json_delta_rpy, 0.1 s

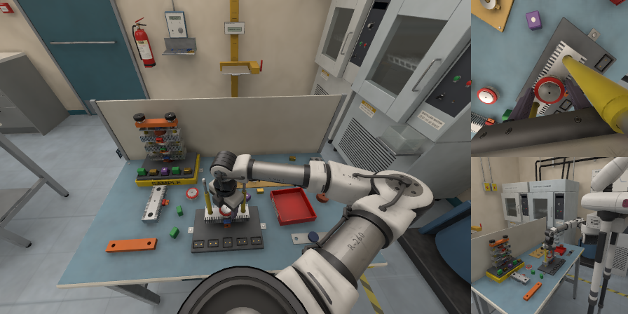R 567 69 87, 1 1 -100, -59 -81 -2, 62. Base. Camera 252 8 646, 72 7 -69, 9 -100 0

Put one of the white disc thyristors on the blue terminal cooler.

{"arm": {"grip": 0.58}}
